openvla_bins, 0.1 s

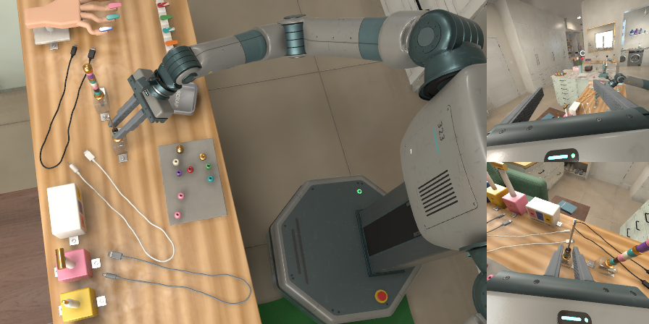R -320 -84 1269, -69 53 48, -48 -84 24, 24. L -98 316 766, -70 -67 23, 71 -64 28, 128. Base. Camera 2115, 9 -31 -95

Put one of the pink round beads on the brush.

138 126 127 128 128 128 54 128 128 128 128 128 128 255 128 128 128
